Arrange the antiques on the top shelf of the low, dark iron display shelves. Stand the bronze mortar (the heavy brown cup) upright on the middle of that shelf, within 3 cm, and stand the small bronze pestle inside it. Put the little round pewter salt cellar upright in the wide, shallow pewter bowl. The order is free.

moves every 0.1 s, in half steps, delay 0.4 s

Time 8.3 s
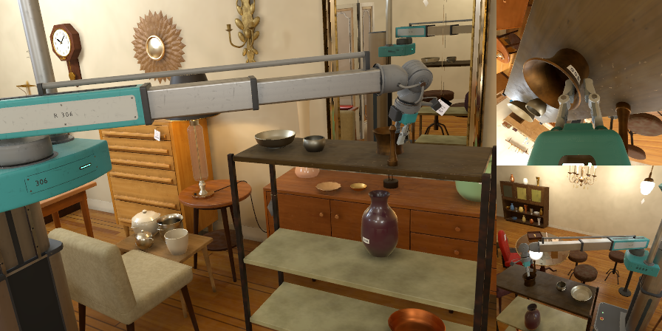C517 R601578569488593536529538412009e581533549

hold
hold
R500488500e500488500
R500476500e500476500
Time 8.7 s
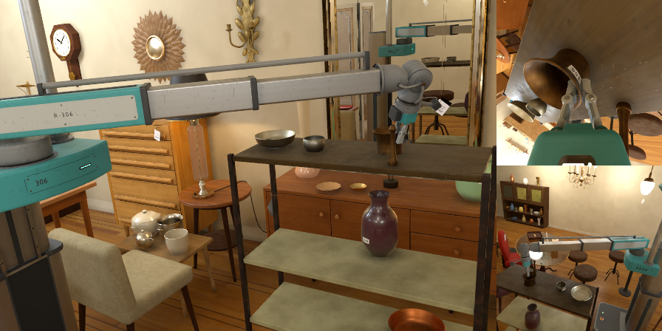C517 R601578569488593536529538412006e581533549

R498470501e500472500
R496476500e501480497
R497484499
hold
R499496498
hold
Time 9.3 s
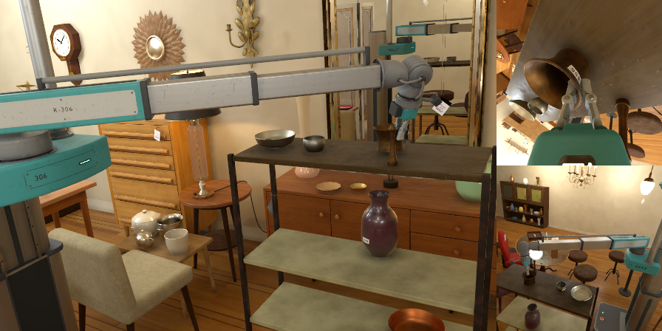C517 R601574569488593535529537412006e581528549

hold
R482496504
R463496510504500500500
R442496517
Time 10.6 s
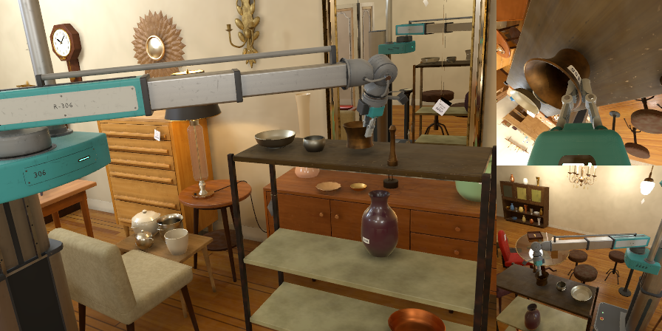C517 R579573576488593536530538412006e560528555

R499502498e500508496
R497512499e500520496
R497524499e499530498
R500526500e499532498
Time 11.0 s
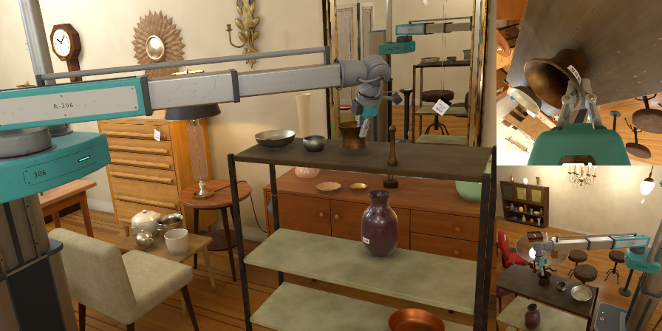C517 R576573577488593536530538412006e557528556

R500514500e500520500
Re500508500
hold
hold
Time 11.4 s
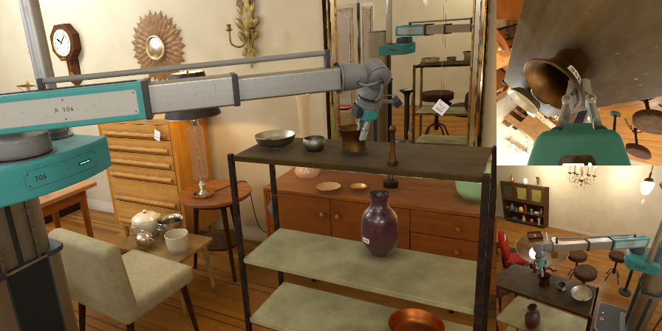C517 R576576577487592536530538412006e557531555

R500496500503500501500
hold
hold
hold
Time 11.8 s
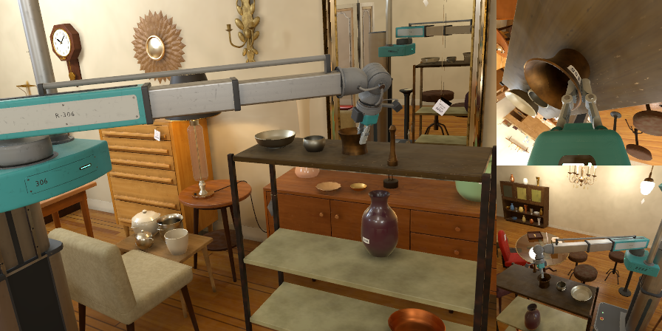C517 R576578577487592536529539413006e557533555

hold
R497500499500500500540
hold
hold
hold
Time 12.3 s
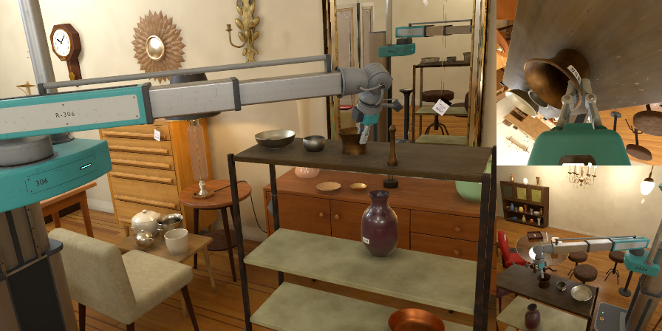C517 R577578577487592537529539413006e557533555

hold
hold
hold
hold
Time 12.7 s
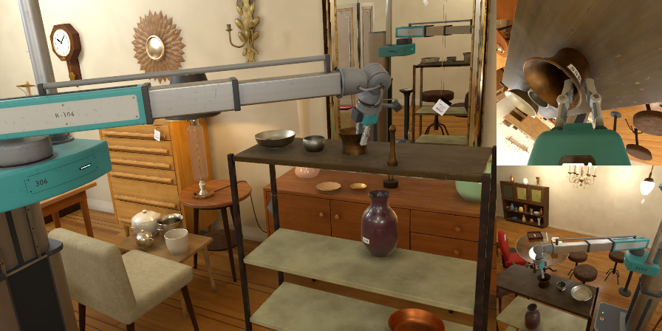C517 R576578577487592537529539413021e557533555

hold
hold
R500496500
R500484500e500484500
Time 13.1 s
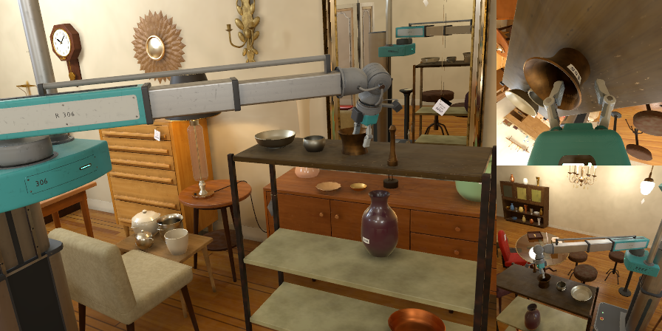C517 R576578577487592537529539413046e557533555

R500468500e500468500
R500454500e502460499
R500444500e503456497
R500442500e502456495
R500446500e501456497
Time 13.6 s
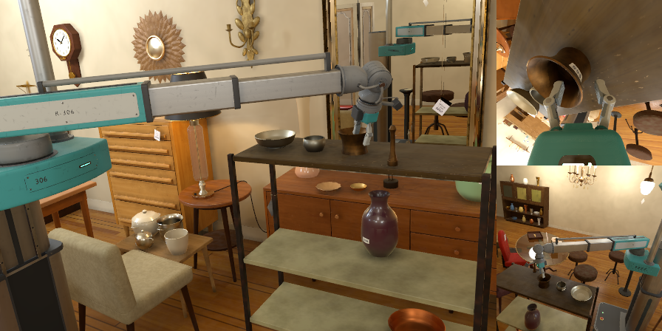C517 R576576577487592537529539413046e557532555

R500446500e500456500
R500444500e500456500
R500446500e500456500
R500456500e497456503
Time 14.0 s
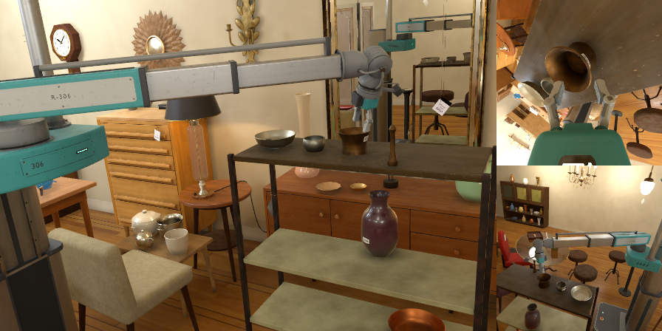C517 R576566577487592538529540413046e558522555

R498472501e496470506
hold
hold
hold
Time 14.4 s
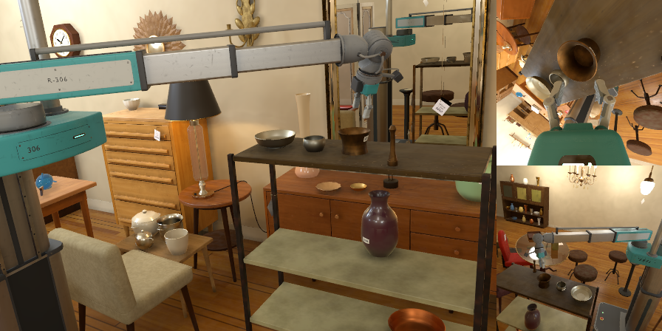C517 R576556577487592538529540413046e558512555

hold
hold
R506502489498502495496
R511504475493502490500
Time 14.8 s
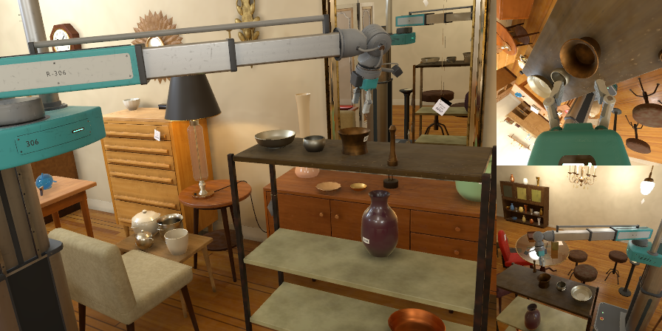C517 R576554577487592537529539413046e557509555

R516506462491504484500
R522506451488506479500
R525506443487506475500
R527504438485506472500
R529502437484506470500
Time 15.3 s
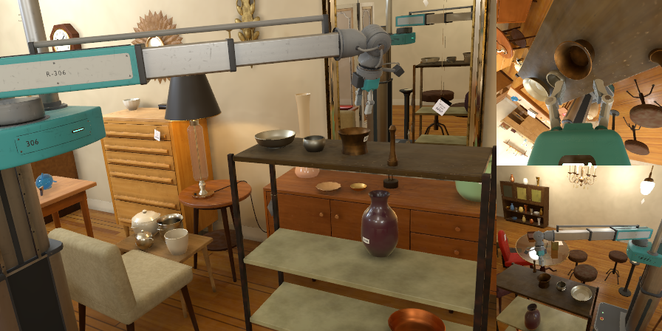C517 R578554573492594534530534411042e557508554

R529498437485504472500
R527494442486502473500
R523492448487502475500
R517492460489502481500
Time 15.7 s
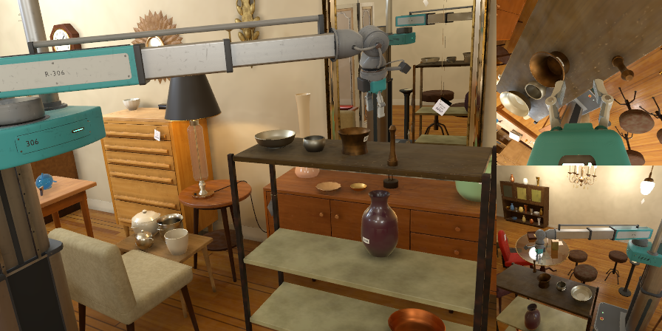C517 R584555560513596524531519407042e553508547

R511494471492500486500
R506496484497500493500
hold
hold
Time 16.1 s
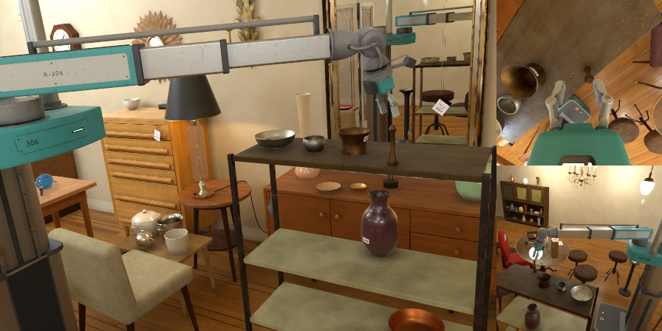C517 R589554548531594514532504405042e549508540

hold
hold
R500500500
R500508500e499510503
R500524500e499526503
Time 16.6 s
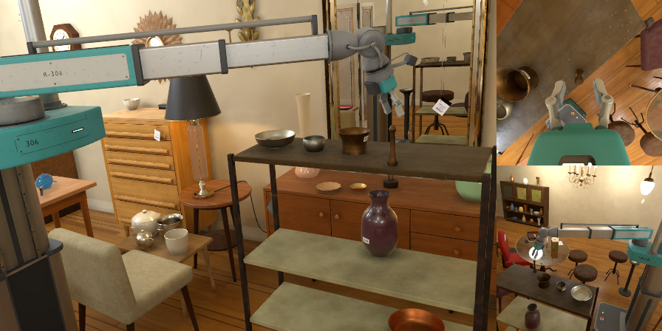C517 R591554545535593512532500405042e548508538

R501540502e501538502
R501552502e503544503
R500556500e503544503
R499554498e503544501
R497554499e500544500
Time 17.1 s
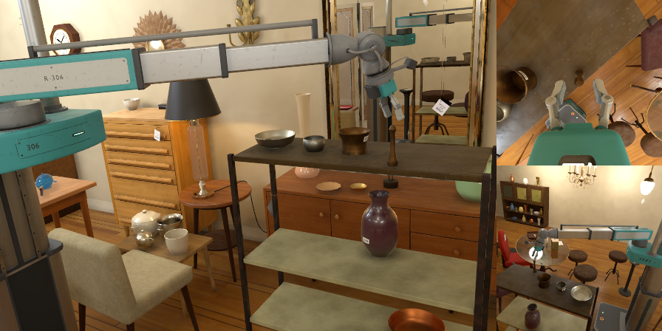C517 R591557545535593512532500405042e548511538

R498550501e498542501
R500540500e496544500
R500524500e496526500
hold
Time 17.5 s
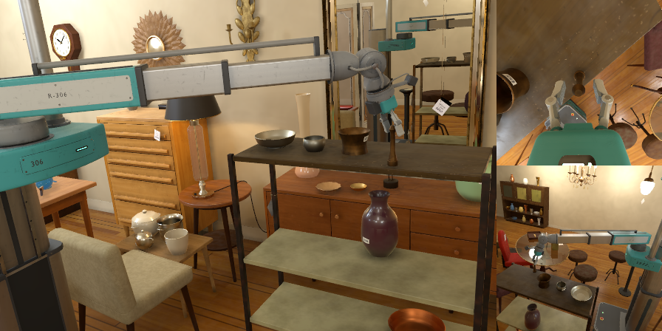C517 R591568545534593511532500405042e548521538

hold
hold
hold
R500500500500500500460
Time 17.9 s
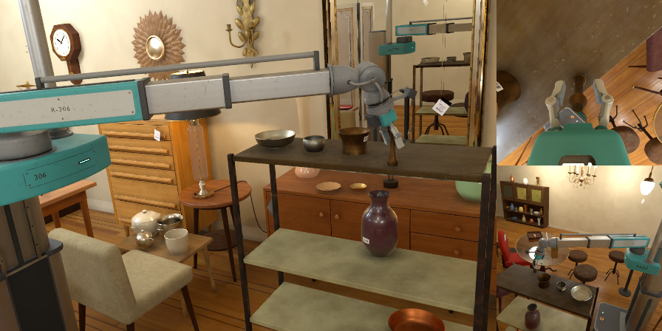C517 R591575545535593512532500405042e548529538

R500500500500500500460
R500500500500500500460
R500500500499500498463
hold
R500498500500500500500
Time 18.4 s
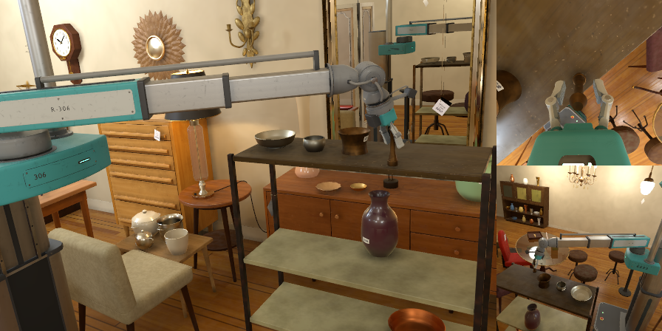C517 R591574545535593512532500405042e548529538

hold
hold
hold
R498500501
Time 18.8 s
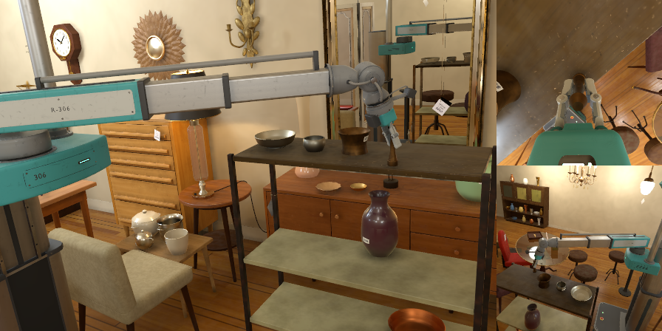C517 R591575545536593512532500405013e547529538

hold
hold
R498498501
R498488501e500488500
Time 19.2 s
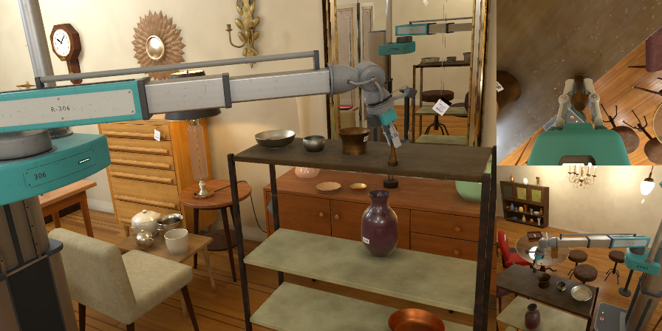C517 R591574545536593512532500405013e548529538

R498472501e500472500
R500454500e497462499
R499444498e495456498
R497440499e492456497
R498442501e496456500
R498444501e500456500
R500448500e502456499
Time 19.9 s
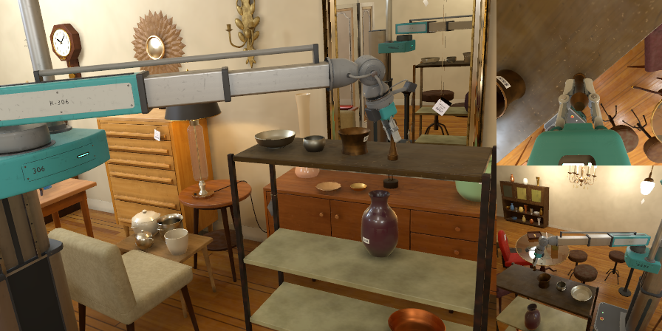C517 R591568545536592512532500405013e547521538

R500458500e505458502
hold
hold
hold
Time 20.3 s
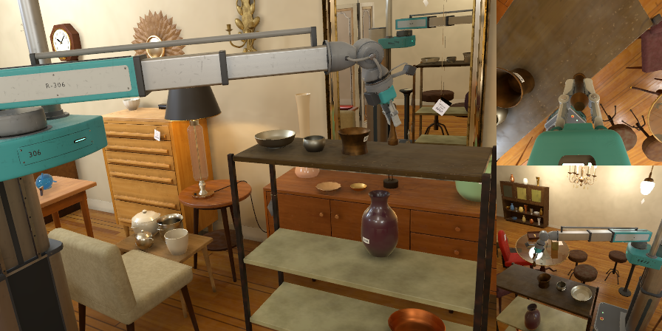C517 R591559545537592512532500405013e547514538

hold
hold
R493498514
R485498531
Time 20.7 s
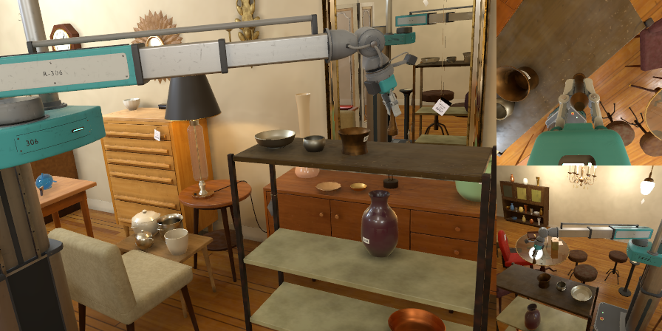C517 R591554545536593512532500405013e548508538

R477498547
R472498561
R467498574
R464498582
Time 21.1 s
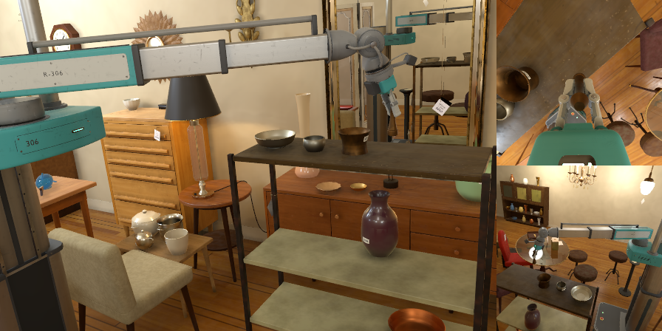C517 R590554546536593512532500405013e547508539

R463498584
R464498582
R467500574
R470500566
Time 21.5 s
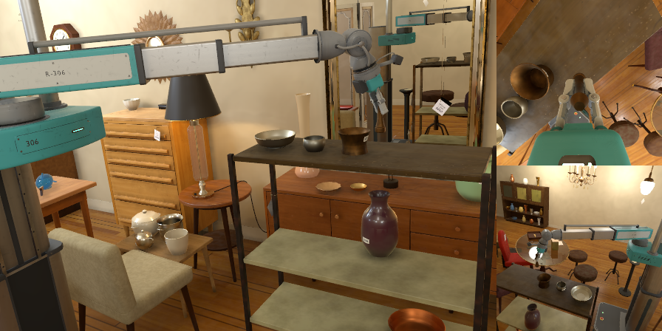C517 R585554559536593512532500405013e542508550

R477500552
R483500536
R491500519
hold
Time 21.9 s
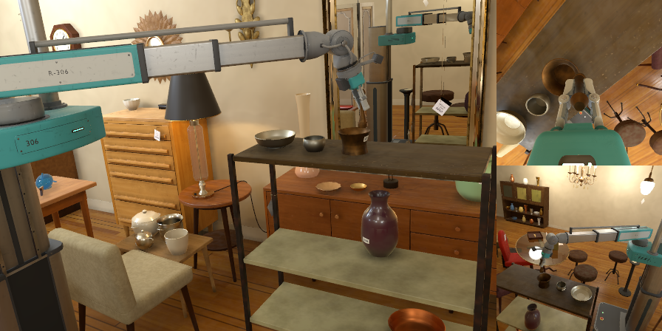C517 R577554577536593511532500405013e534508566

hold
hold
R500504500
R498516501e497518499
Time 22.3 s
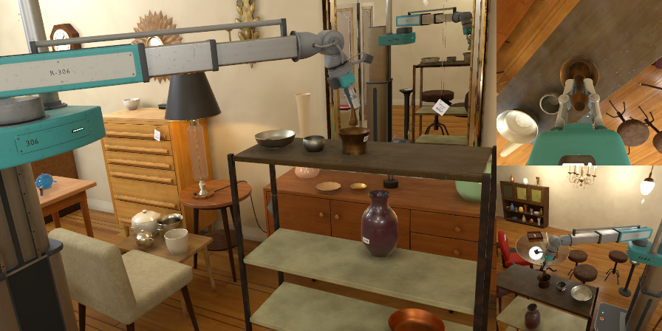C517 R573554586536593512532500405013e531508574

R498532501e500532500
R499546498e502542499
R499554498e504544500
R500554500e504544500
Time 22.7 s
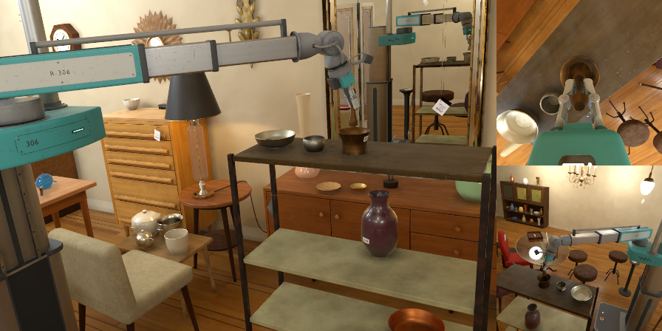C517 R573554586536593512532500405013e531509573

R500552500e503544501
R498550501e500544500
R498544501e497544499
R500528500e495532498
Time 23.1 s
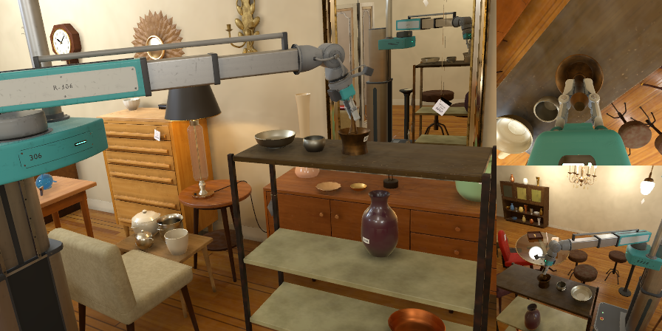C517 R573564586535593511532500405013e531517573

Re499512498
R499500498
hold
hold
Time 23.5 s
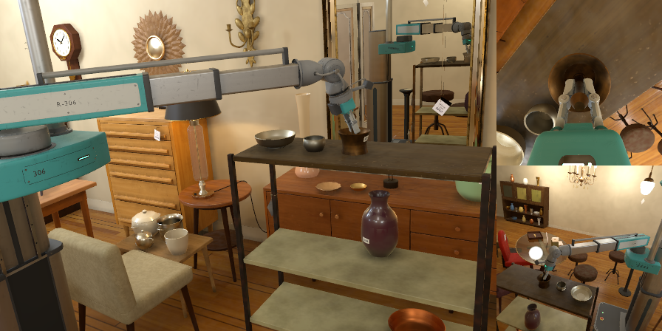C517 R573573586535593512532500405013e531527574

R500502500500500500521
hold
hold
hold
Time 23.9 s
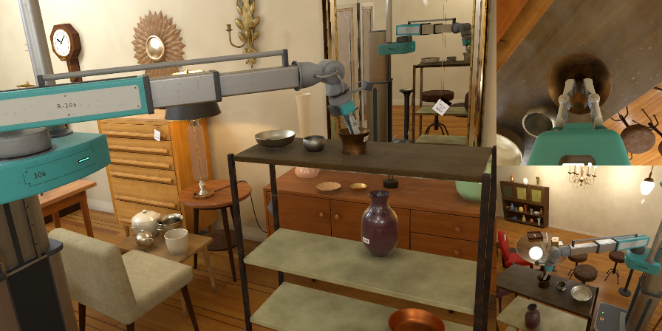C517 R573574586536593512532500405013e531528573

hold
hold
hold
hold
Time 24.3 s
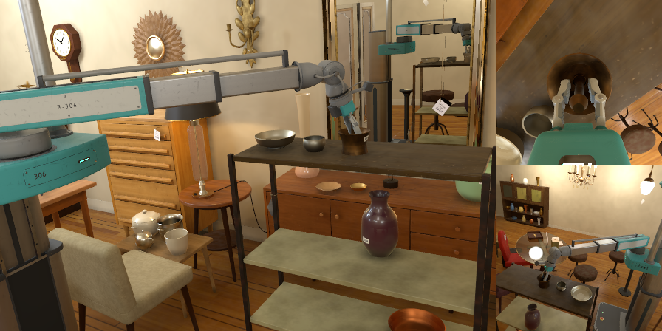C517 R573574586536593512532500405031e531529573

R500496500
R500484500e500484500
R500468500e500468500
R499452498e497460499
R499444498e495456498
R500444500e495456498
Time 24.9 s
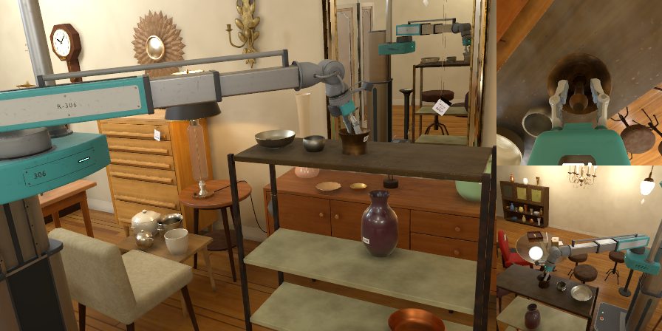C517 R573573586536593512532500405034e531528573

R500444500e497456499
R500446500e498456501
R500452500e503456501
R500468500e505466502
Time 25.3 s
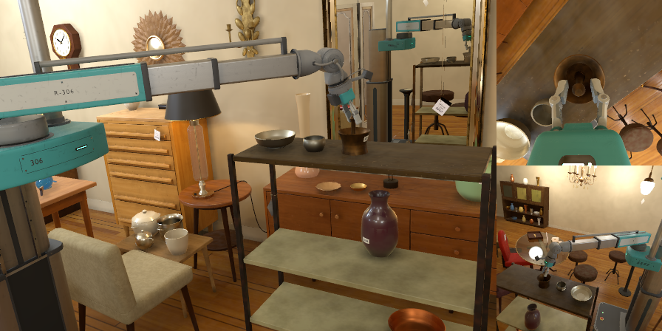C517 R573564586537592512532500405034e531520573

hold
hold
hold
hold
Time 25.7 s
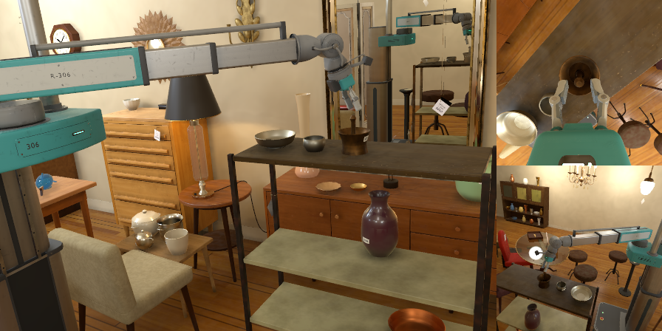C517 R573554586536592512532500405034e531510573

hold
R488502503497500503500
R475506507495500509500
R460508509491500515500
R450510511489502520500
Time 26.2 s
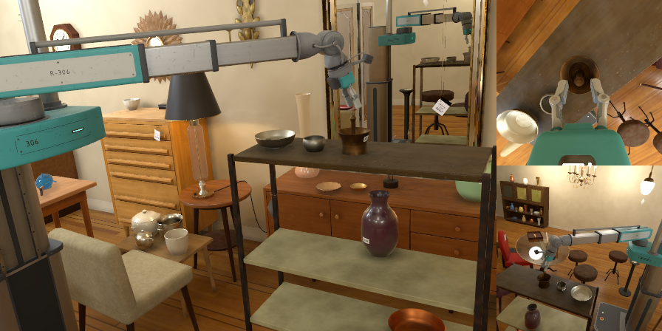C517 R573554586536593512532500405034e531508573

R443510515486502524500
R438508517485500526500
R439506514487502525500
R447504513488502523500
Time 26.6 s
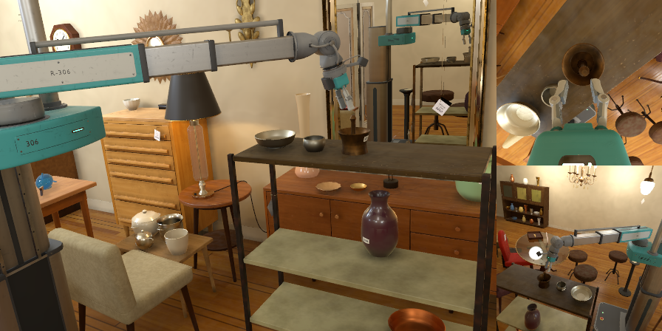C517 R567555587528596507532498405034e529508576

R458502510490500517500
R470500507494500511500
hold
R496498502499500503500
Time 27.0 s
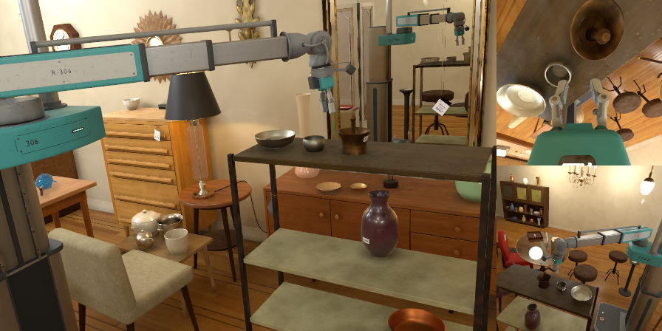C517 R554557590510599497531494405034e525508583

hold
hold
R495500504
R493500508
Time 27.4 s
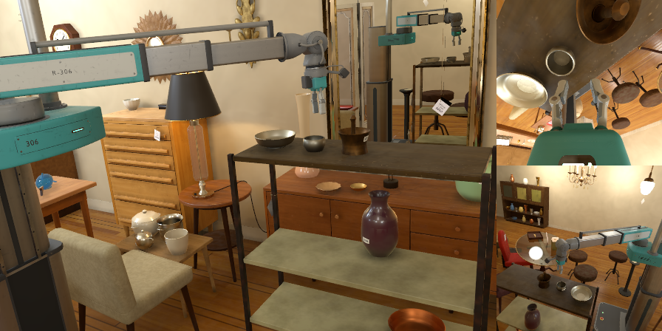C517 R548557592503600493532493405034e523508586

R494500507
hold
hold
R500502500
